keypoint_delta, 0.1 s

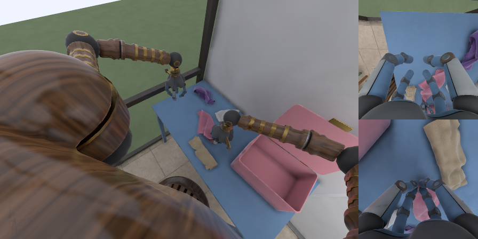R 260 820 340, 0 100 0, -77 0 64, 3, tips 0 -10 181, 13 3 179, 2 13 180, -12 -1 182. L -25 715 660, 0 100 0, 17 0 99, 44, tips 0 31 179, 32 0 179, 0 -32 179, -32 0 179. Base. Head 35 58. Camera 1684, 0 85 53, 100 0 0

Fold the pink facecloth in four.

R502497498494500509501499503t500511494i487497493m499485492r517501490 L513506486495501495505500503t500500500i499500501m500500500r500500500 B500500500 E499500
